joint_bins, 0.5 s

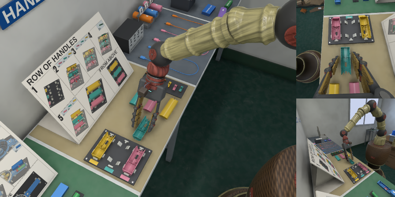R joints 22 25 26 82 33 54 62, 649 -115 38, 12 42 -90, 97 -26 0, 46. Torso joints 109. Camera 536 403 864, 11 -61 -79, -98 -21 2

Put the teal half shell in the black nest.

128 129 129 128 129 127 128 64 128
